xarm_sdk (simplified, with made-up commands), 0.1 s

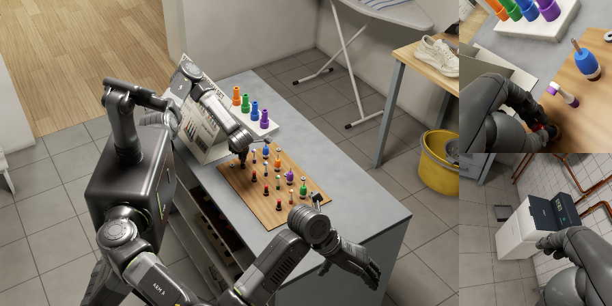R 559 -235 389, 0 0 -100, 100 0 0, 96, tips 15 -12 123, 21 106 124, 4 106 125, -13 107 122, -28 104 102. L 245 485 58, 0 0 -100, 17 -98 0, 5, tips 15 -37 124, 24 -55 126, 6 -59 125, -10 -40 63, -21 -39 57. Base. Camera 383 -918 1398, -10 73 -68, 99 11 -3
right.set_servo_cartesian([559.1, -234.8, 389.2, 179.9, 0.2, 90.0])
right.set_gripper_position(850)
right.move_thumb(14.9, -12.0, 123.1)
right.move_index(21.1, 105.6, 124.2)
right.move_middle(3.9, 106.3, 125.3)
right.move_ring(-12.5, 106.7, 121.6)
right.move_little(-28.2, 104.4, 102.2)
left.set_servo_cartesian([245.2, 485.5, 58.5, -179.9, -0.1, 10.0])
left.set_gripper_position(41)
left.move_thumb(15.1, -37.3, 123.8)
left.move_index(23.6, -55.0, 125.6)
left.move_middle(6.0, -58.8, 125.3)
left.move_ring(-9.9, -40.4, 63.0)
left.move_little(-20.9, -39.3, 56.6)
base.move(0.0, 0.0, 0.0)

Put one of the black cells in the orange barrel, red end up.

right.set_servo_cartesian([559.1, -234.8, 389.2, 179.9, 0.1, 90.0])
left.set_servo_cartesian([247.0, 490.3, 76.5, -179.9, -0.1, 10.0])
left.set_gripper_position(0)
left.move_thumb(16.2, -49.1, 119.9)
left.move_index(22.1, -48.9, 123.5)
left.move_middle(5.8, -51.8, 122.3)
left.move_ring(-9.9, -40.4, 60.2)
left.move_little(-20.5, -39.8, 54.7)
